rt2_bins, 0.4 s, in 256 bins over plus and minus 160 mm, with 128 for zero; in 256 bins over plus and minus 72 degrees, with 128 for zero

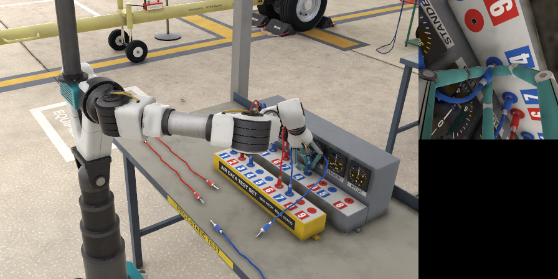R 700 -334 103, 44 4 -90, -53 82 -22, 10, tips 0 -12 198, 10 6 199, -10 5 199. Base. Camera -407 -1311 1020, 49 72 -49, 83 -56 1

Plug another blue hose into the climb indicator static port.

0 128 128 114 128 128 128 207 128 130 127 125 127 126 131 126 125 128 128 128
